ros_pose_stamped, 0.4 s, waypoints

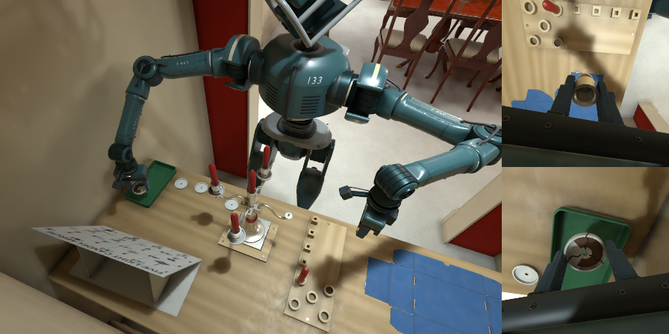R 445 -485 71, -2 0 -100, 47 -88 0, 55. L 401 320 303, 0 0 -100, -100 10 0, 30. Base. Camera 840 176 961, -59 -26 -77, -41 91 1
right_pose: {position: {x: 0.4453, y: -0.4847, z: 0.0708}, orientation: {x: -0.970, y: -0.243, z: 0.008, w: 0.000}}
right_gripper: {position: 0.0551}
left_pose: {position: {x: 0.4009, y: 0.3196, z: 0.3025}, orientation: {x: -0.672, y: 0.740, z: 0.000, w: 0.000}}
left_gripper: {position: 0.0302}
base: {forward: 0.0000, left: 0.0000, turn_left: 0.000}

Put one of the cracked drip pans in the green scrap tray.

right_pose: {position: {x: 0.4404, y: -0.4980, z: 0.0508}, orientation: {x: -0.970, y: -0.241, z: 0.005, w: -0.001}}
right_gripper: {position: 0.0492}
left_pose: {position: {x: 0.4008, y: 0.3198, z: 0.3029}, orientation: {x: -0.672, y: 0.740, z: -0.001, w: 0.000}}
left_gripper: {position: 0.0213}
base: {forward: -0.0006, left: 0.0002, turn_left: 0.000}
